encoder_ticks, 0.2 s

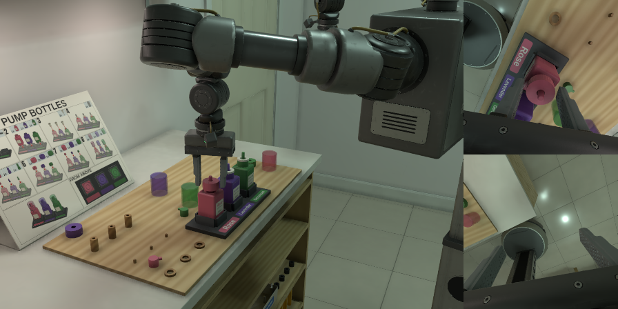R joints 130 39 -122 111 -75 27 156, 489 -312 298, 0 0 -100, 0 -100 0, 110. L joints 106 51 -119 126 -71 -1 102, 417 338 126, 0 0 -100, 87 50 0, 49. Torso joints 804. Base. Camera -285 1118 595, 59 -72 -36, -77 -63 0
3532,2497,656,3309,1197,2351,3825,110,3256,2633,699,3483,1236,2036,3208,49,804,0,0,2048

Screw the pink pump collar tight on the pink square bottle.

3533,2497,656,3308,1196,2351,3825,110,3265,2633,687,3480,1245,2043,3356,28,803,0,0,2048
